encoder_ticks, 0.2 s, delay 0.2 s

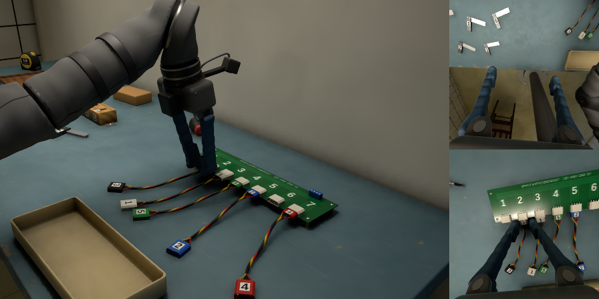R joints 43 -12 20 76 22 -128 43, 662 -277 35, 19 -5 -98, -27 -96 0, 26. L joints 94 24 -81 100 138 -124 98, 490 46 253, 0 0 -100, -38 -92 0, 124. Camera 121 -682 359, 77 50 -40, 55 -84 0
2542,1916,2281,2908,2293,597,2538,26,3116,2315,1124,3187,3623,641,3161,124

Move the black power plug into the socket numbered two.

2611,1852,2342,2989,2291,432,2569,26,3116,2315,1124,3187,3623,641,3161,124
